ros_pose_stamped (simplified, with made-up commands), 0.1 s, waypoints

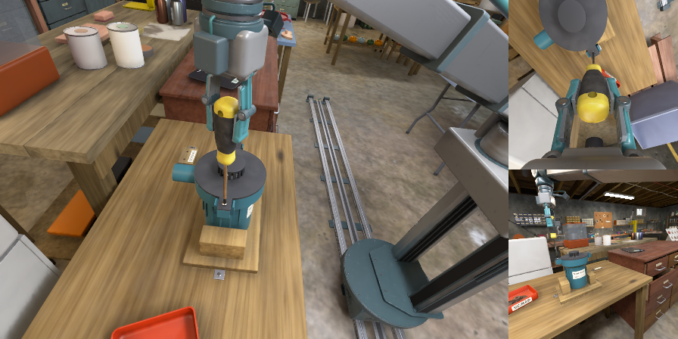R 808 257 403, 0 0 -100, -88 48 0, 34. Base. Camera 777 561 607, -4 -73 -69, -99 -5 11
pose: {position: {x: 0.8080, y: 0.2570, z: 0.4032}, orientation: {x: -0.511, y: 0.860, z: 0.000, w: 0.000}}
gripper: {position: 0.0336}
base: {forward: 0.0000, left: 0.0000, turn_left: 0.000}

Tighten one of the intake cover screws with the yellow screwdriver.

pose: {position: {x: 0.8062, y: 0.2552, z: 0.3992}, orientation: {x: -0.106, y: 0.994, z: 0.000, w: 0.001}}
gripper: {position: 0.0000}
base: {forward: -0.0001, left: -0.0003, turn_left: 0.000}
